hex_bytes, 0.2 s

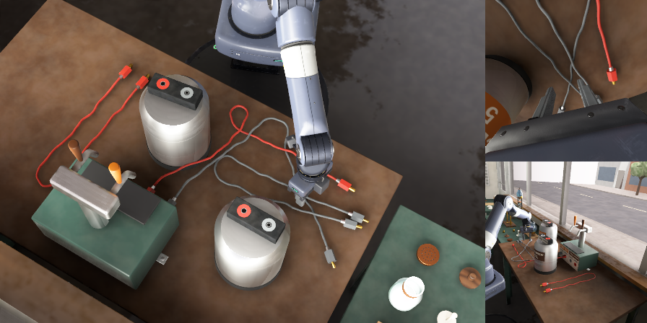R 205 1497 593, 4 100 -8, 67 3 74, 46. Camera 1590, 3 91 41, 100 -3 0

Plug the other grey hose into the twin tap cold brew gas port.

6428A78587006A45CA950
